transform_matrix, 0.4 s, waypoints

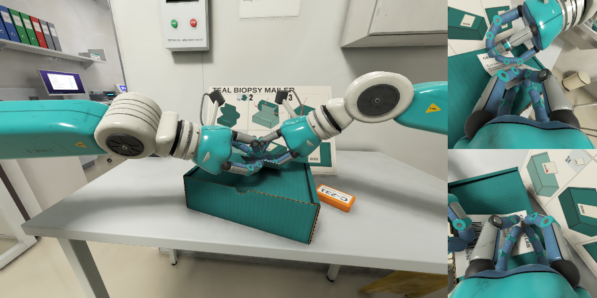R 526 -53 904, 42 64 -64, 35 -77 -54, 15, tips 0 -15 124, 14 0 123, 0 14 123, -13 0 122. L 450 -28 924, 39 -84 -38, -21 -48 85, 0, tips 0 7 122, 7 0 123, 0 -6 123, -6 0 122. Base. Head 6 21. Camera 169 9 1050, 93 9 -35, 10 -100 0
right matrix: 0.838 0.346 0.421 0.526 -0.002 -0.770 0.638 -0.053 0.545 -0.536 -0.645 0.904; gripper: 0.015; thumb: 0.000 -0.015 0.124; index: 0.014 0.000 0.123; middle: 0.000 0.014 0.123; ring: -0.013 0.000 0.122
left matrix: 0.897 -0.206 0.392 0.450 0.257 -0.477 -0.840 -0.028 0.360 0.854 -0.375 0.924; gripper: 0.000; thumb: 0.000 0.007 0.122; index: 0.007 0.000 0.123; middle: 0.000 -0.006 0.123; ring: -0.006 0.000 0.122
base: 0.000 0.000 0.000
head: 0.097 0.358

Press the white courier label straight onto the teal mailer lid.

right matrix: 0.838 0.380 0.390 0.525 0.037 -0.754 0.656 -0.054 0.544 -0.536 -0.646 0.902; gripper: 0.018; thumb: 0.000 -0.015 0.123; middle: 0.000 0.016 0.124; ring: -0.018 0.000 0.124
left matrix: 0.877 -0.187 0.443 0.448 0.296 -0.515 -0.804 -0.034 0.378 0.836 -0.397 0.925; thumb: 0.000 -0.001 0.118; index: -0.007 0.000 0.114; middle: 0.000 0.011 0.112; ring: 0.009 0.000 0.113
